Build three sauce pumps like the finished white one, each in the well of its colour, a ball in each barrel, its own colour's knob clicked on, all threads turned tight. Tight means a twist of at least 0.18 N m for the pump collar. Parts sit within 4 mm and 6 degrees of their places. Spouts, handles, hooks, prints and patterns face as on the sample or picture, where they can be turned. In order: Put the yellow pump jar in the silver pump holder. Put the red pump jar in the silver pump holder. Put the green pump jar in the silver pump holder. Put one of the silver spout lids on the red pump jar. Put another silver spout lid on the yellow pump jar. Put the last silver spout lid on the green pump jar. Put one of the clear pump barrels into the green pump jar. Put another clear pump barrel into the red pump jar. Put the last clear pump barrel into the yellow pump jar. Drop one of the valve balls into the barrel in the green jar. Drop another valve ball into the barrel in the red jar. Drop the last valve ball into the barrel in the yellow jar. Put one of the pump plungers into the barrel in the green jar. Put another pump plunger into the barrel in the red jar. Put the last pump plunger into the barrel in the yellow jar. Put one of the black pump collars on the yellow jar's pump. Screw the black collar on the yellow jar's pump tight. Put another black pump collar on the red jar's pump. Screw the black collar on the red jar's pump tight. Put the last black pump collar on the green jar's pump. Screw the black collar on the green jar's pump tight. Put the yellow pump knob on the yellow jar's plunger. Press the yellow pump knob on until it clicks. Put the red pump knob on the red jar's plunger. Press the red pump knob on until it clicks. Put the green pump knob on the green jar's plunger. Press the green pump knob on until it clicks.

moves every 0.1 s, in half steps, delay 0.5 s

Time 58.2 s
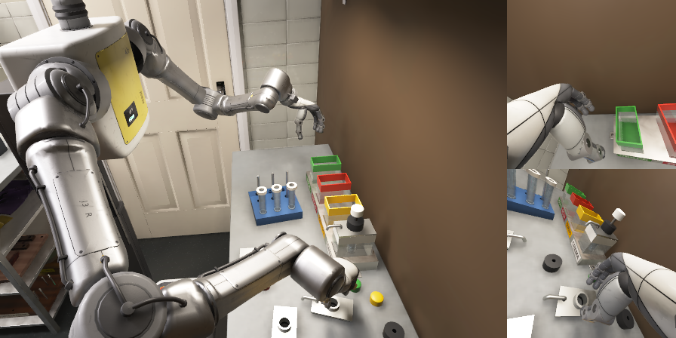C535 R538673365500600500567500575042t514522634i525580635m507580635r490543572e451591305 L543636507509598485411501454070t512492634i525406636m507406636r488406632e445617551

L477486523506538500500
L475488525506538500500
L475488523504538500500
L475488523504538500500
L477486523506538498500
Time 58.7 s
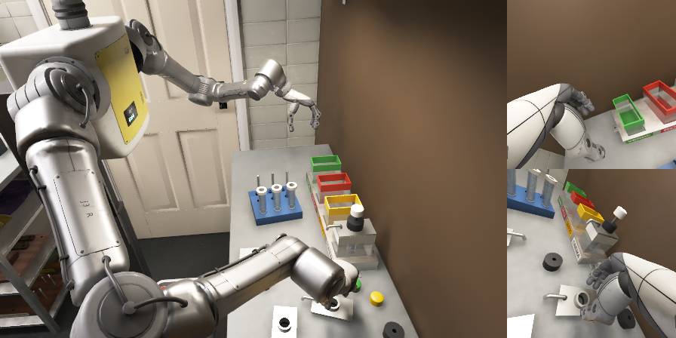C535 R538673365500600500567500575042t514521634i525580635m507580635r490543572e451591305 L537633513502599487401500487070t512492634i525406636m507406636r488406632e439609565

L477486525506538498500
L475488523504538498500
L475488523504538500500
L475488523504538498500
L475486523504538498500
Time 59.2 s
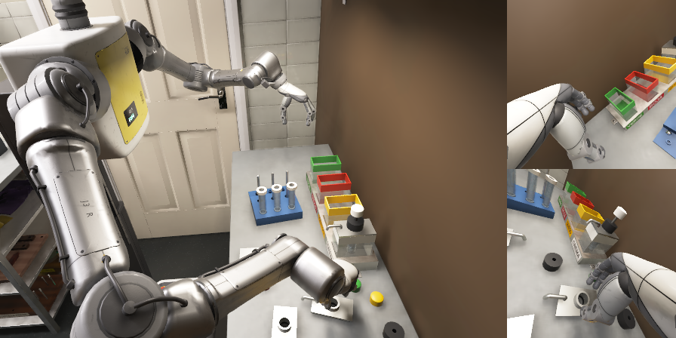C535 R538673365500600500567500575042t514521634i525580635m507580635r490543572e451591305 L531630519499600493402500521070t512492634i525406636m507406636r488406632e433598576

L475486523504538498500
L477486521504534498500
L484490513502522498500
hold
L496498502
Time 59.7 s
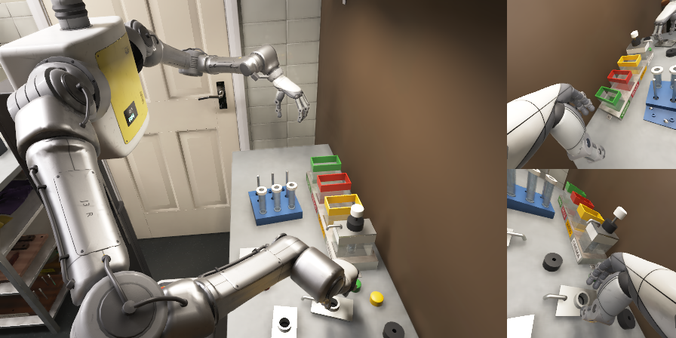C535 R538673365500600500567500575042t514521634i525580635m507580635r490543572e451591305 L526628525499600498415500553070t512492634i525406636m507406636r488406632e428585584

hold
hold
hold
hold
R498498500 L496500498
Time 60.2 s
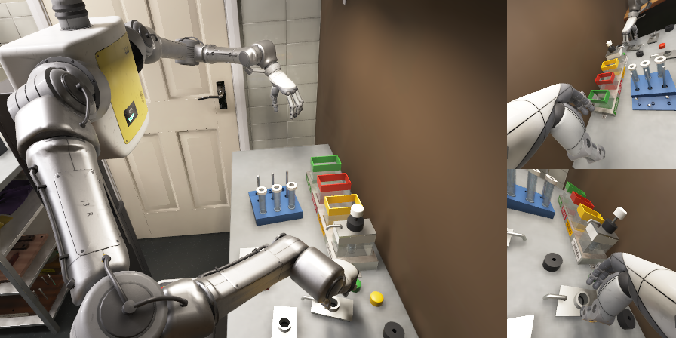C535 R538673365500600500567500575042t514521634i525580635m507580635r490543572e451591305 L522626529500600500427500569070t512492634i525406636m507406636r488406632e426579587

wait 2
L498498500
hold
R498504500
R498518500500502500500
R498530500t501504500i500497500m500497500
R498532498t501506500i500495500m500495500
R498524498i500495500
Rt501505500i500495500m500495500
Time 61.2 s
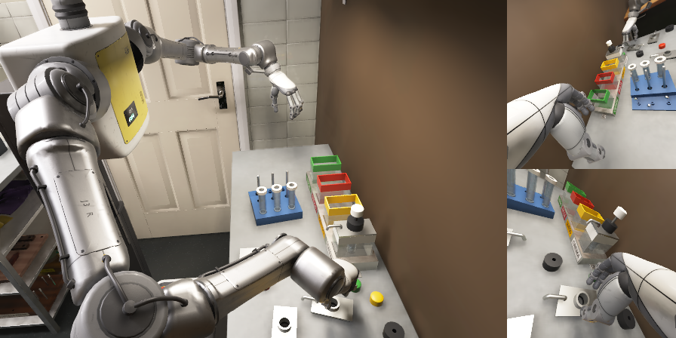C535 R538673365500600500567500575042t514521634i525580635m507580635r490543572e451591305 L522626529500600500427500569070t512492634i525406636m507406636r488406632e426579587

R496502500t501504500i500495500m500495500
Rt500499500i500495500m500495500
Rt500503500i500498500m500499500
R498500500t501511497i499496498m500497498r500500498
Rt502520495i499494498m500495498r500500497
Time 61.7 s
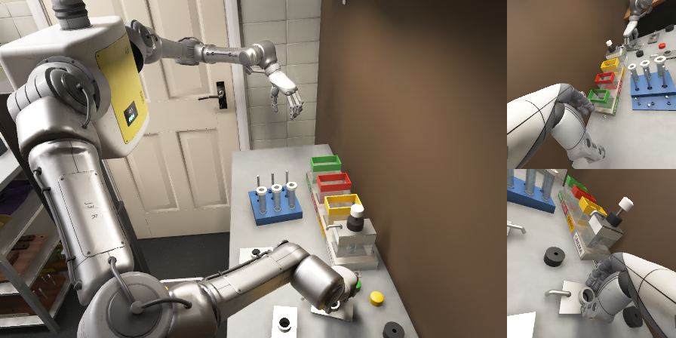C535 R538680365500600500567500574032t515527634i525575635m507575635r490543572e451595308 L522626529500600500427500569070t512492634i525406636m507406636r488406632e426579587

Rt502522493i499491497m500492497r500500497
Rt502520494i499489497m500491497r500500497
R498484500t502519495r500500497
R498454500500498500500t501519495r500500497
R500422504500496500500t501519495r500500497
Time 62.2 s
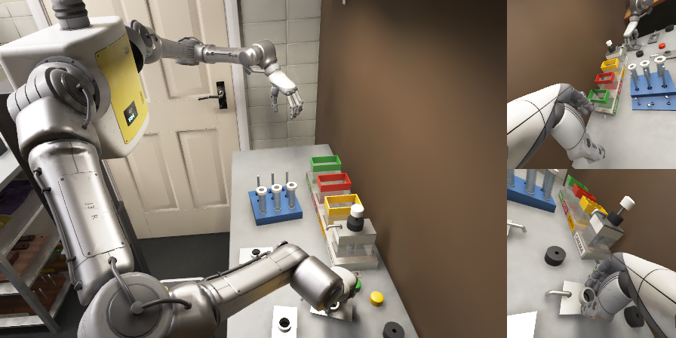C535 R538680365500600500567500574027t515529634i525572635m507572635r490543570e451595308 L522626529500600500427500569070t512492634i525406636m507406636r488406632e426579587

R500396508500494500500t502519494r500501497
R501386518500492500500t502519494r500501497
R503384526500492500500t502519494r500501497
R507388538500492500500t502519494
R508396550500492502500t502519494r499501498
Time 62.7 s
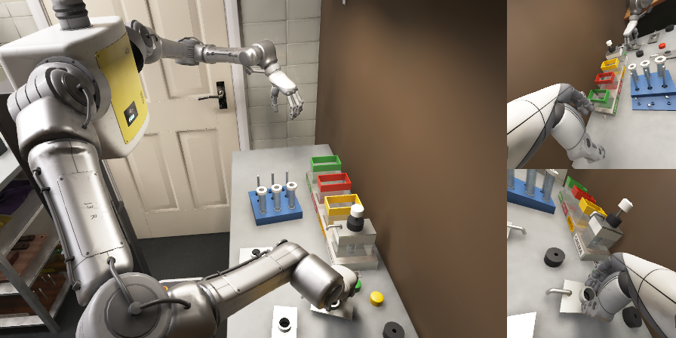C535 R538675365500600500567500575026t515530634i526572635m507572635r490543566e451590305 L522626529500600500427500569070t512492634i525406636m507406636r488406632e426579587

R512406562502492502500t502519495r499502499
R514416574502492500500t502519495
R515430589500490500500t502519495
R517444599500490500500t502519494
R519458605500492500500t502519494
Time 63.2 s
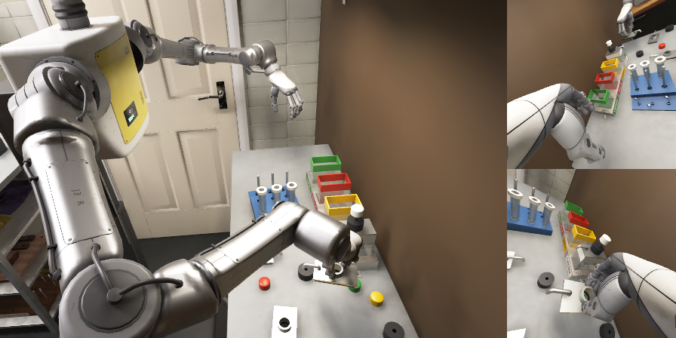C535 R539647372501600500562500579026t515530634i526572635m507572635r490545561e455578301 L522626529500600500427500569070t512492634i525406636m507406636r488406632e426579587

R519472609502492500500t502519494e570510566
R519484611502492500500t502519494
R521492611500492500500t502519495
R521500613500492498500t502519495
R521504613500492498500t502519495
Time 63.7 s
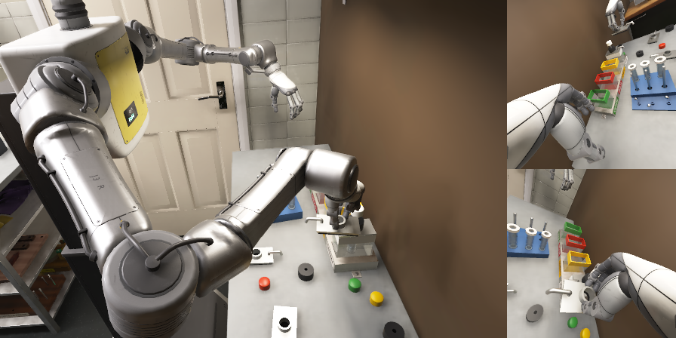C535 R544629393501600500555500583026t515530634i526572635m507572635r489547560e470576311 L522626529500600500427500569070t512492634i525406636m507406636r488406632e426579587

R519510611502492498500t502519494
R519514611502492498500t502519494
R519522609502492498500t502519494
R519528607500492498500t502519494
R517540599500492498500t502519495
